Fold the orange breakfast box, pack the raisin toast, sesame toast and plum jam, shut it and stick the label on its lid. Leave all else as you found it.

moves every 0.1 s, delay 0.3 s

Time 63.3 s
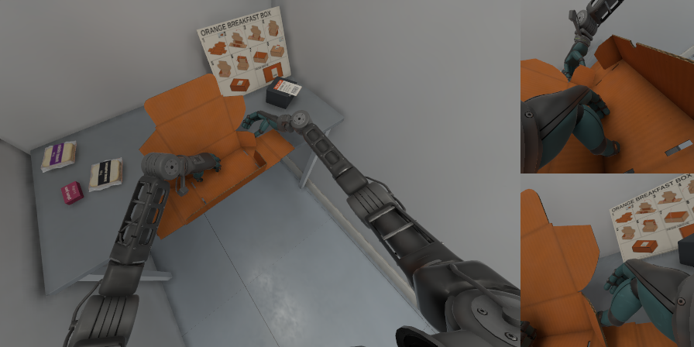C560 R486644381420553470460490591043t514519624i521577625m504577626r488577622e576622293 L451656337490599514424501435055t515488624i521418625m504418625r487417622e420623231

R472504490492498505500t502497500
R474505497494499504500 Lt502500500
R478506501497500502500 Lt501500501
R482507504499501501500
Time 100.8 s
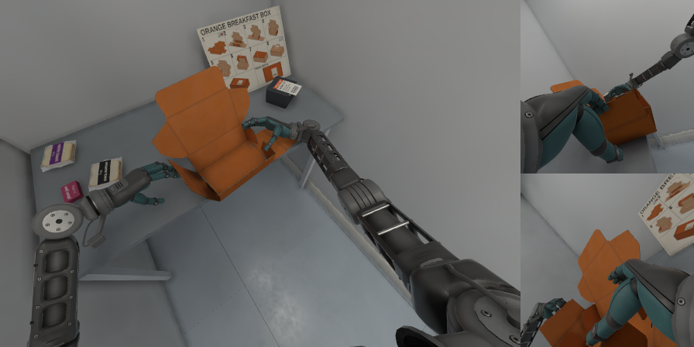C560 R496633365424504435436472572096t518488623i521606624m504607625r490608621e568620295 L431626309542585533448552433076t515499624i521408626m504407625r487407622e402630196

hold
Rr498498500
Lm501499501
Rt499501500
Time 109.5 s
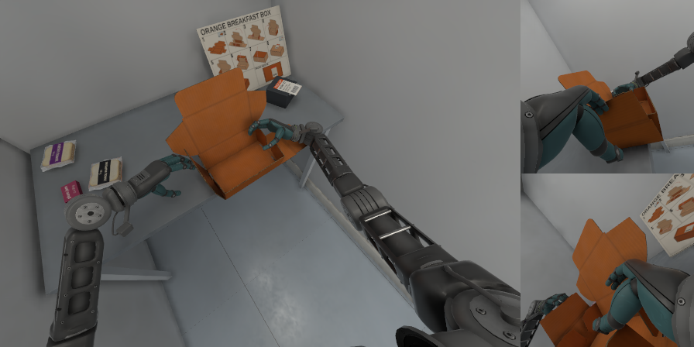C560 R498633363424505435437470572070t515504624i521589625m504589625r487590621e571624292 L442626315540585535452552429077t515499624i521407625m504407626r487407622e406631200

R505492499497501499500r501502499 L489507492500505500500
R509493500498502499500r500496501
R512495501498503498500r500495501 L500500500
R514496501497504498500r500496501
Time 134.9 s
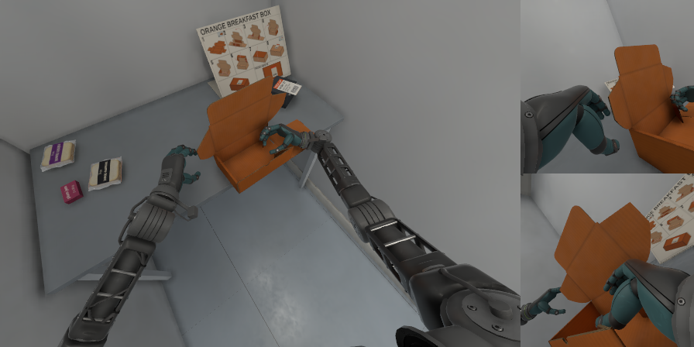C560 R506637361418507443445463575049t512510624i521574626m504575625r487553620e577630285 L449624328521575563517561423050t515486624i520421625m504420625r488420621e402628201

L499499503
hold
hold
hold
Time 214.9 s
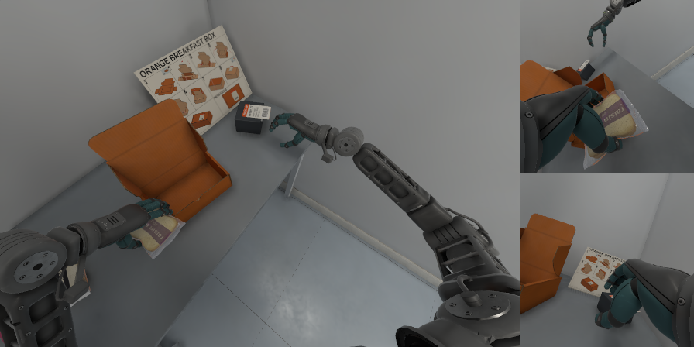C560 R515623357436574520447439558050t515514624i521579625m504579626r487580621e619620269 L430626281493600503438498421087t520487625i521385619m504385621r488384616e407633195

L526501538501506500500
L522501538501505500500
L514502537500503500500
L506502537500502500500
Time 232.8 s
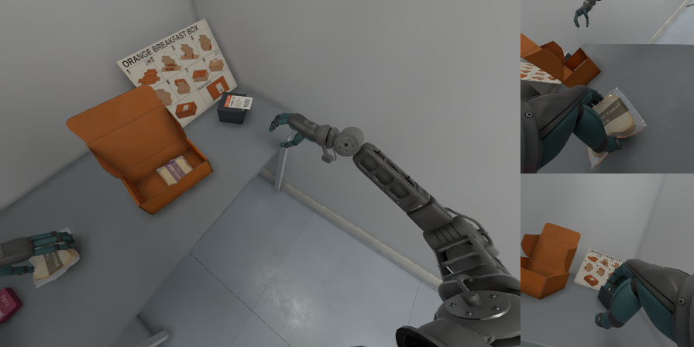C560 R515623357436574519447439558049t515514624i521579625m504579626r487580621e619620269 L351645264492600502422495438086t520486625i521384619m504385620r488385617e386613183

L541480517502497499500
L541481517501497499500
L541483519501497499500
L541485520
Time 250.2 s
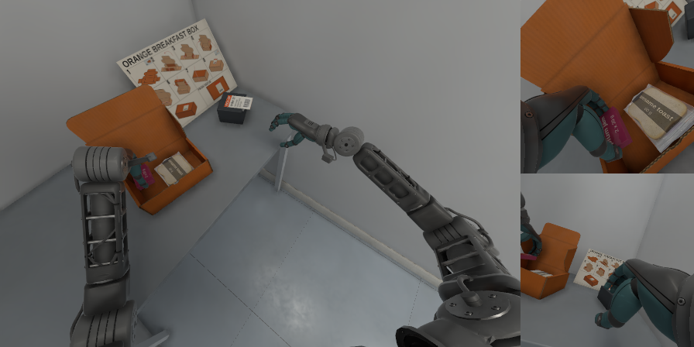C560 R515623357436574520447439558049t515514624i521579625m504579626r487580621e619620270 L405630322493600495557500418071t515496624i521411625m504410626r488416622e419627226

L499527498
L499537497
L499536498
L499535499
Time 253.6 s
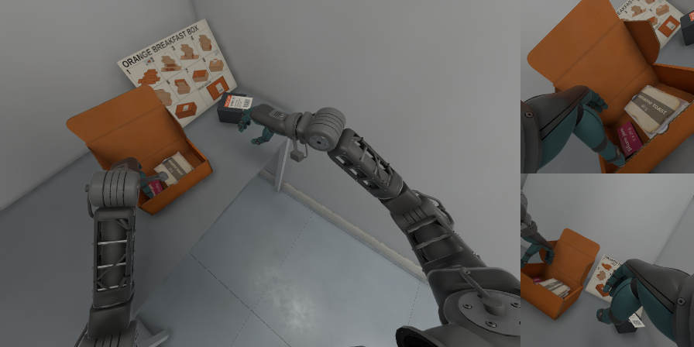C560 R487601340451585521433448553029t515525624i521569625m504570625r487571621e598620287 L411628314482597513554521419089t515505625i521401625m504401625r487400622e419635212

R452467479501499493500t500496501 L452503467502511495500
R449469484501500494500 L447506479500516494500
R447472491501502496500 L452509496499522494500
R445475497501504498500 L460511509501526494500
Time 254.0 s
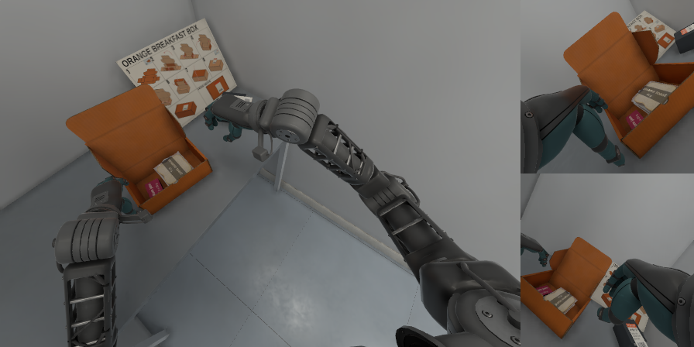C560 R469587331461589522426455550031t515524624i521570625m504570625r487571621e576613300 L402627297485596523546528416089t515505625i521401625m504401625r487400622e413638190

R444478502500506499500 L470511512504528493500
R444479504500507500500e454460506 L478511507507529492500
R444480504500507500500e462450507 L483511502509529492500
R449481506501507500500e464453502 L485512501510528492500
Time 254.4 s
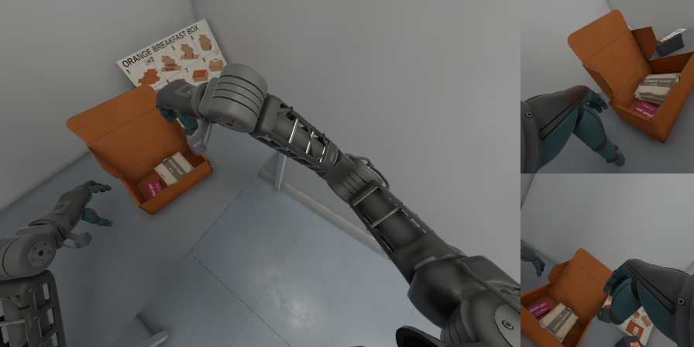C560 R447577329466591525427458553032t515523624i521570625m504570625r487571621e552602304 L386632298501596526517526405089t515505625i521401625m504401625r487400622e403632183

R466488504 L486513501510528492500
R486495502 L485511501510528492500
R499500501 L486511501509528492500
L488512502509527492500
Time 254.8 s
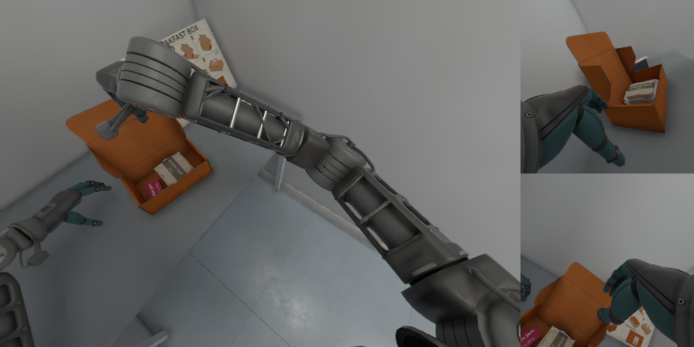C560 R428570330469591528431459559032t515523624i521570625m504570625r487571621e537585305 L380636299524591533484538409089t515505625i521401625m504401625r487400622e399629185

L488510502509525493500
L488509502508522494500
L490508501506518495500
L495505500503510497500
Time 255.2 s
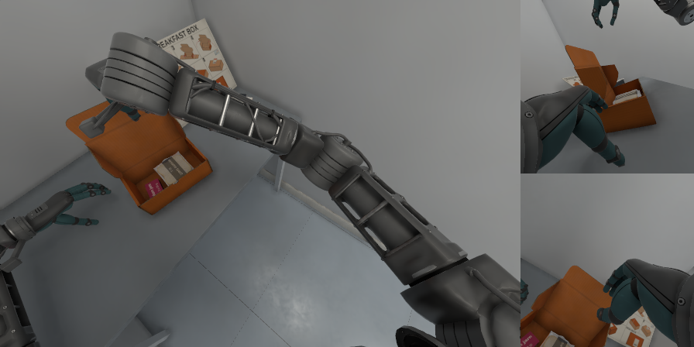C560 R427569331469591528431458559032t515523624i521570625m504570625r487571621e537585305 L375640299546583532458552426089t515505625i521401625m504401625r487400622e396622201

hold
L500502499
L499502499499500501500
hold
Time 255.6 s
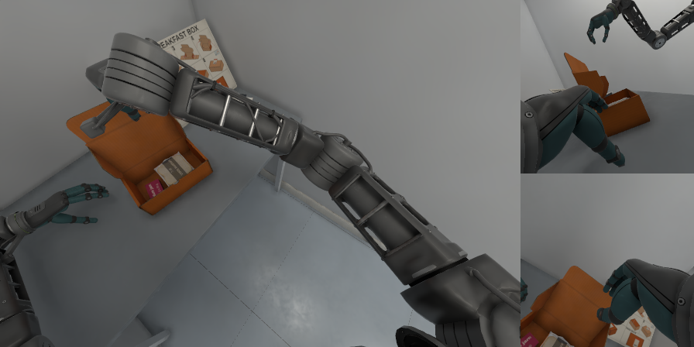C560 R427569331468591528431458559032t515523624i521570625m504570625r487571621e537585305 L373641299555578528449559437089t515505625i521401625m504401625r487400622e394614211

hold
hold
R500500500
R499499502
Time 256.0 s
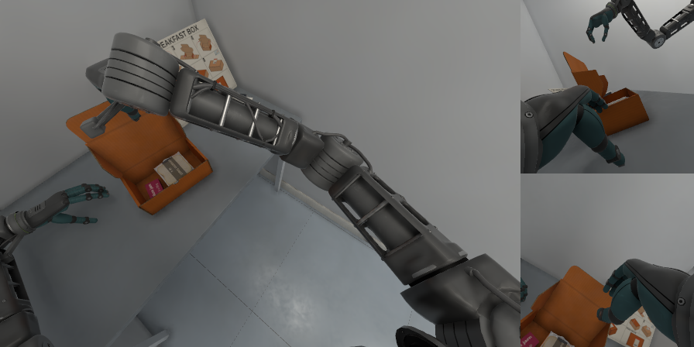C560 R427569331468591528431458559032t515523624i521570625m504570625r487571621e537585305 L373642299555579528448558437089t515505625i521401625m504401625r487400622e394614212

R499499503 L500501500
hold
hold
hold
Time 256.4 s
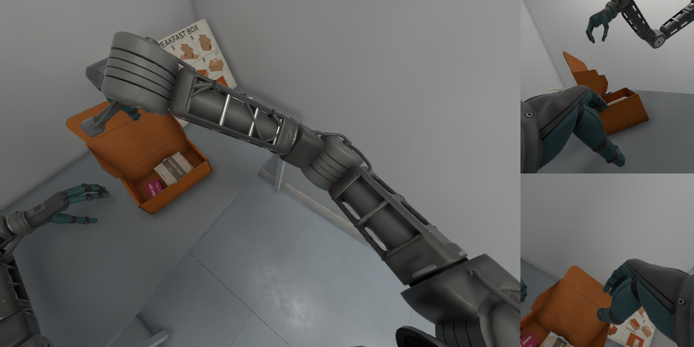C560 R427569331468591528431458559032t515523624i521570625m504570625r487571621e537585305 L373642299555579528448558437089t515505625i521401625m504401625r487400622e394614212

B502501500
B510506500
B523513500
B537521500
B544525500
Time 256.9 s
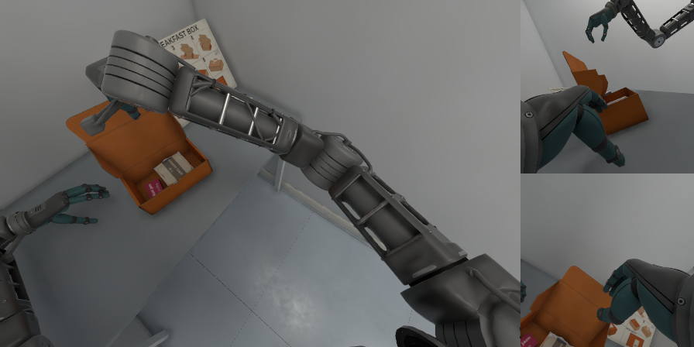C560 R427569331468591528431458559032t515523624i521570625m504570625r487571621e536585306 L373642299555579528448558437089t515505625i521401625m504401625r487400622e393614212

R497498502 B543524500
B533518500
L504502498 B517509500
hold
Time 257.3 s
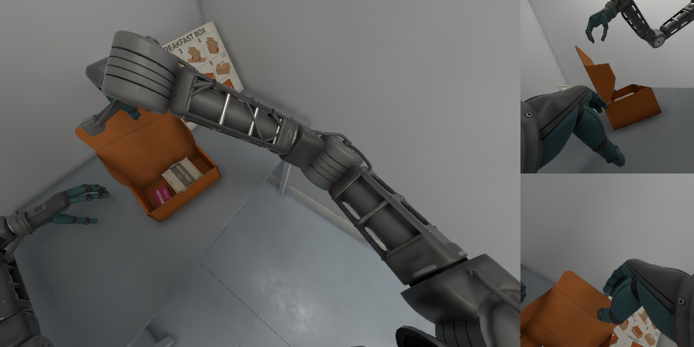C560 R427569331468591528431458559032t515523624i521570625m504570625r487571621e535585306 L373642299555579528448558437089t515505625i521401625m504401625r487400622e392614213

hold
hold
hold
hold
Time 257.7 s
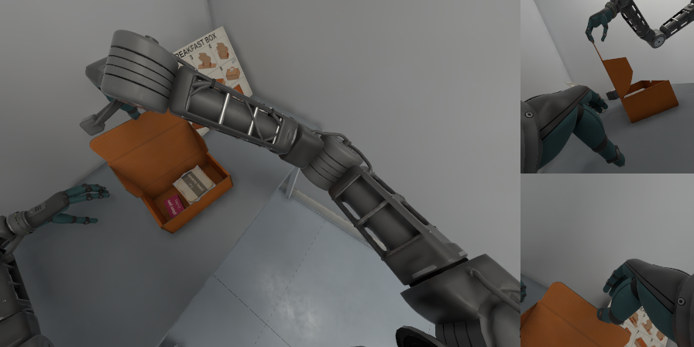C560 R427569331468591528431458559032t515523624i521570625m504570625r487571621e537585305 L373642299555579528448558437089t515505625i521401625m504401625r487400622e394614211

hold
hold
R494508509t500505500i500497500m500495500r500495500 L514506514t500492500i500510500m500509500r500510500
R488517518 L528511528t500490500i500512500m500512500r500512500
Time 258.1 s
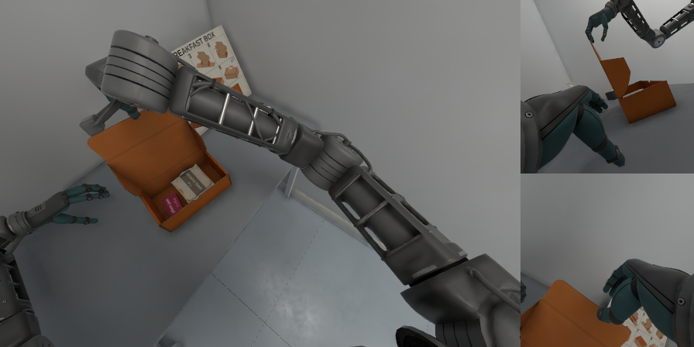C560 R427569331468591528431458559032t515523624i521570625m504570625r487571621e537585305 L373642299555579528448558437089t515505625i521401625m504401625r487400622e394614211

R488525519t500505500i500497500m500495500r500495500 L539513537t500491499i500511500m500512500r500512500
R494526513t500504500i500497500m500495500r500495500 L540510535t500492499i500504500m500505500r500505500
R497528504t500504500i500497500m500495500r500495500 L540506534t500501500m500501500r500503500
R499528500i500497500m500495500r500495500 L541502533t500493500i500507500m500504500
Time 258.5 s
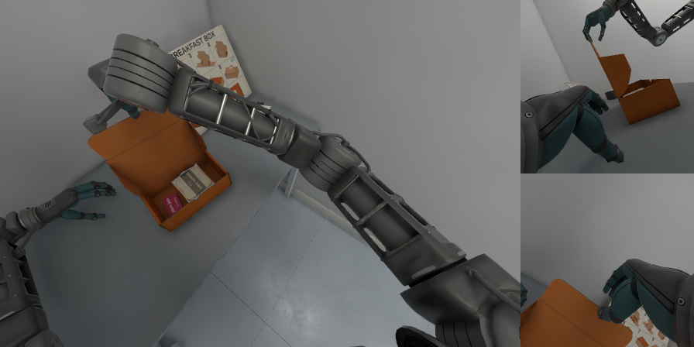C560 R424574336468591527431458560024t515527624i521568625m504566625r487567621e535586304 L380645306555579528448558437071t515497625i521411625m504411625r488410622e398617216

R500518499t500504500i500497500m500495500r500495500 L542500534t500496500i500502500m500501500
R501508500t500504500i500497500m500495500r500495500 L542500534t501488500i500505500m500503500
Rt500504500i500497500m500495500r500495500 L539500532t500501500i500498500m500499500
Rt500504500i500496500m500495500r500495500 L537500528
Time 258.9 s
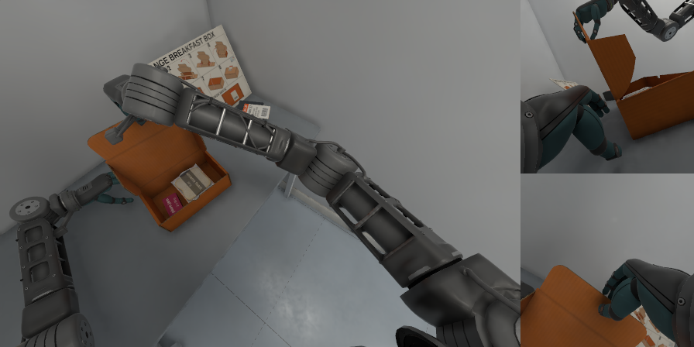C560 R423584338468591528431458559015t515532624i521564625m504560625r487561622e537592303 L397647320555579527448558437060t515491625i521417626m504416625r488415622e406620222

Rt500504500m500495500r500495500 L530500519m500499500
Rt500505500i500496500m500495500r500496500 L524500511
Rt499500500i500496501 L518501505
Ri500496500m500500499 L516501503
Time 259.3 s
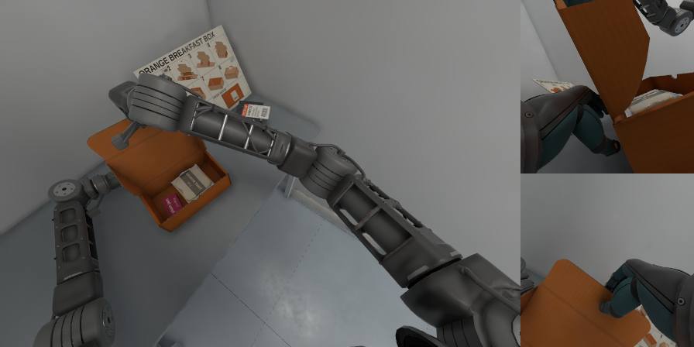C560 R423585338468591528431458559006t515536624i521560625m504554625r487555622e537592303 L412647332555579527448558437058t515490625i521416626m504415625r488415622e412620228

R500500500i500495500 L510500502
Rt500504499i500497499m500498499
Rt501511497i500496498m500496499r501498499
Rt502519494i500492497m500494498r501497499
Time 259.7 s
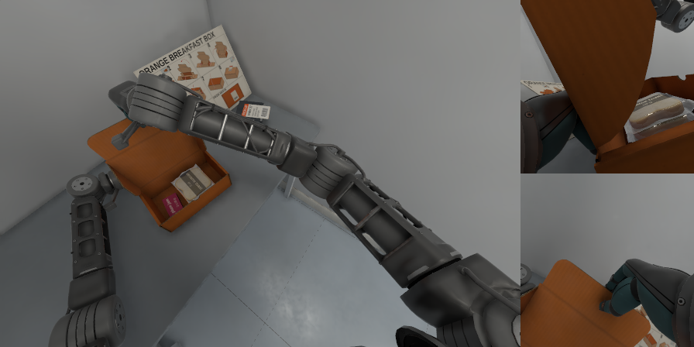C560 R423585338468591528431458559003t515535625i521555626m504552625r487552622e537592303 L419647334555579527448558437060t515491625i521416626m504415625r488415622e415623228

Rt502522491i499490496m500493497
R504501496502500503500t502521492
R512502488505500506500r500497498
R520503482508499509500m501493496r500496498
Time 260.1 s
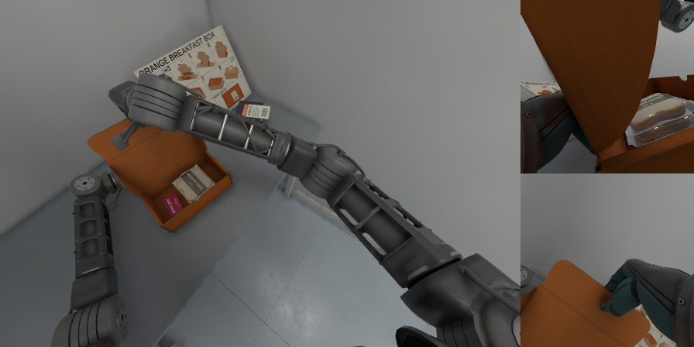C560 R423585338468591528431458559000t515537625i521553625m504551625r488552622e537592303 L420647334555579528448558437060t515491625i521416626m504415625r488415622e415623228

R523505479509499511500e533526501
R522508479510500512500r501497499
R521511480510500513500
R520516480511500513500
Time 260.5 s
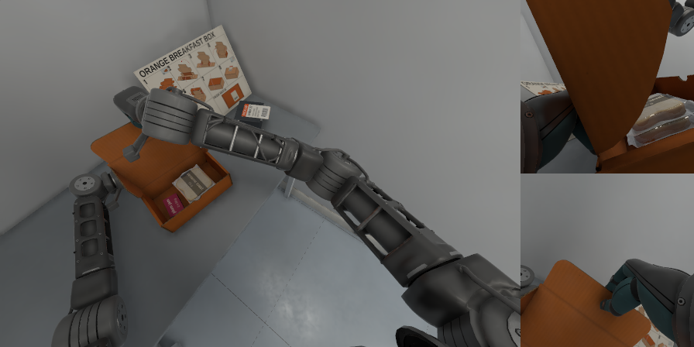C560 R428585333460585534435448555000t515538624i520553625m504551625r487551621e546600304 L420647334555579528448558437060t515491625i521416626m504415625r488415622e415623228

R519520481512500515500
R518524483513501517500
R516528485515501519500
R512531488515501518500t502516493i500489495m501490495r500495498e526545461 L500501499
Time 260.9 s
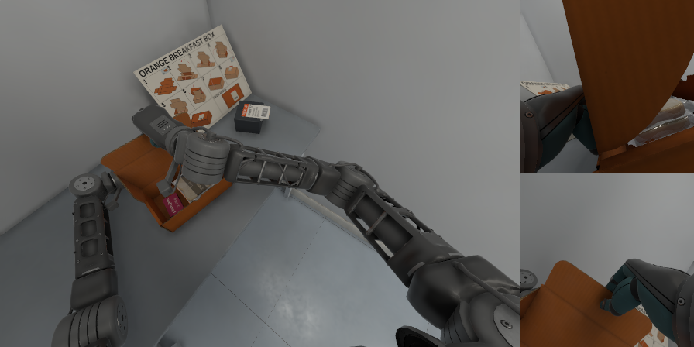C560 R436588325446570546446429545000t515539624i520554625m504552625r488551622e559613299 L420647334555579528448558437060t515491625i521416626m504415625r488415622e415623227

R509534492514500517500t502517493m501492496r500496498e519542457
R506536496513501515500e513538455
R504539497511501514500e508530461
R503536497510501513500e506517475
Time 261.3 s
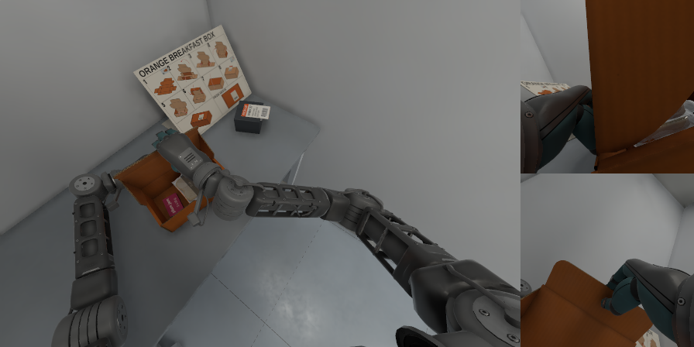C560 R442594318431543558467410528000t515543623i521555625m504554626r487554623e569630286 L420647334555579528448558437060t514491625i521416626m504415625r488415622e415623228

R502531498509500510500i499491497r501496498 Lt501500500
R500527500506500507500
R499522501502499504500
hold
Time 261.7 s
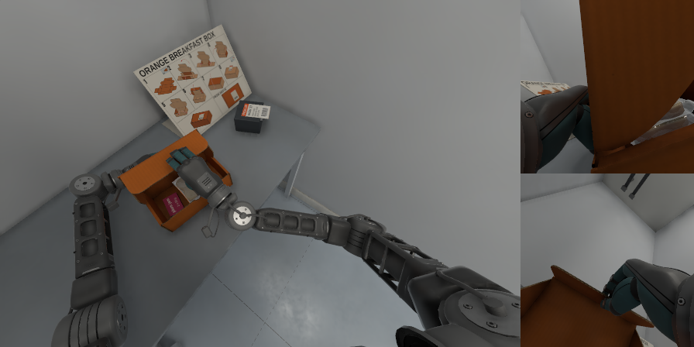C560 R444604316425518564486402512000t515540624i521554624m504555626r487554622e572638275 L420647334555579527448558437060t514491625i521416626m504415625r488415622e415623228

Ri500488496r501495498
hold
hold
R498500503492500492500t501510497i499493498m500492498r500497499
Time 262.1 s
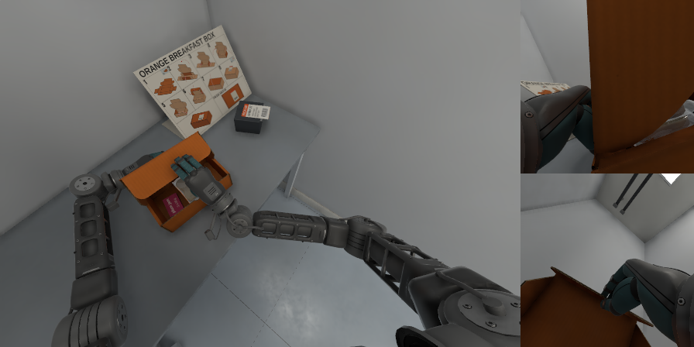C560 R444608316424509565493400505001t515540624i521556625m504558627r487556623e573638275 L420647334555579528448558437060t515491625i521416626m504415625r488415622e415623228

R499490502488501487500t500501500i499499500m500499500r500499500 Lt502500500
R501481500486500485500t500498500i499502500m500502500r500502500e498501498
R502477499486500485500t500496499i500504499m500505499r500504500e498489517
R501473500487500485500t500490500i500510499m500510499r500508499
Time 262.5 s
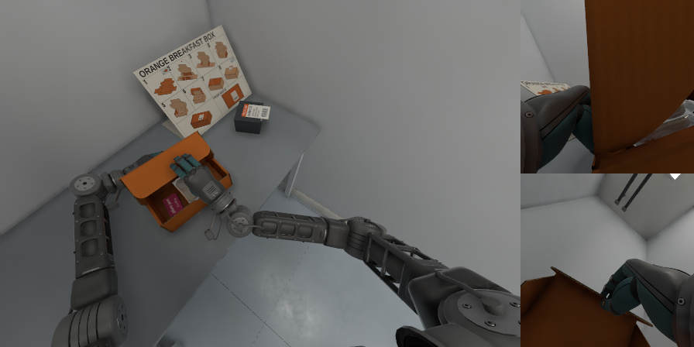C560 R444606316426518564486402512002t515540624i521556626m504558627r487557623e572639273 L420647334555579528448558437060t515491625i521416626m504415625r488415622e415623228

R500470500486500484500t500483501i500518499m500515499r500517499
R499466499485500482500t500485501i500518498m500512499r501514499 Lt500501499
R495464501483499479500i500509499m500506499r501508499 Lt499500500
R486465506481499477500i500500501e458448541
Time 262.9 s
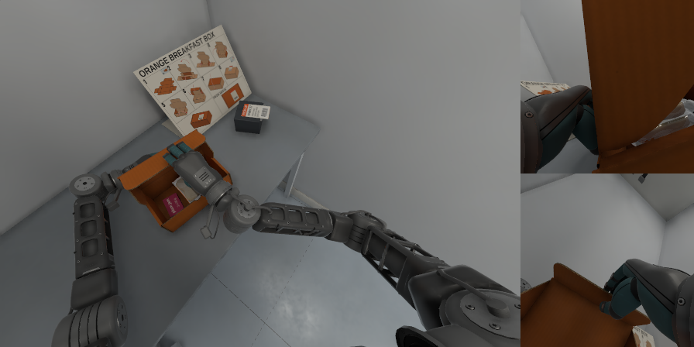C560 R445596316432544559467410529022t515530624i521567625m504568626r487566622e570632283 L420647334555579528448558437060t516491625i521416626m504415625r488415622e415623227

R477474515479499476500i500496501
R471488522479500476500
R468502528480500477500
R467511531481500478500
